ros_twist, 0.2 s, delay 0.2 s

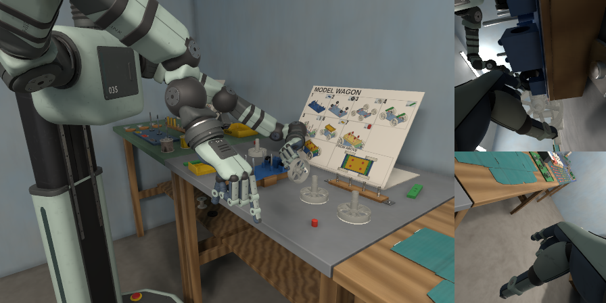R 505 -250 142, 0 -1 -100, 88 -48 0, 60, tips 12 -11 103, 13 86 105, 6 37 62, -9 34 55. L 561 218 48, 48 -67 -57, 60 72 -34, 50, tips 13 3 105, 12 -81 106, 6 -38 53, -8 -36 47. Base. Camera 638 -686 374, -30 91 -28, 95 30 -4

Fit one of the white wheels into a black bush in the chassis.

right_twist: {linear: {x: 0.000, y: 0.000, z: 0.000}, angular: {x: 0.00, y: 0.00, z: 0.00}}
right_gripper: {position: 0.060}
right_thumb: {thumb_x: 0.000, thumb_y: 0.000, thumb_z: 0.000}
right_index: {index_x: 0.000, index_y: 0.000, index_z: 0.000}
right_middle: {middle_x: 0.000, middle_y: 0.000, middle_z: 0.000}
right_ring: {ring_x: 0.000, ring_y: 0.000, ring_z: 0.000}
left_twist: {linear: {x: -0.018, y: 0.016, z: -0.002}, angular: {x: 0.00, y: 0.00, z: 0.00}}
left_gripper: {position: 0.035}
left_thumb: {thumb_x: 0.000, thumb_y: 0.000, thumb_z: 0.000}
left_index: {index_x: 0.000, index_y: 0.000, index_z: 0.000}
left_middle: {middle_x: 0.000, middle_y: 0.000, middle_z: 0.000}
left_ring: {ring_x: 0.000, ring_y: 0.000, ring_z: 0.000}
cmd_vel: {linear: {x: 0.000, y: 0.000}, angular: {z: 0.00}}
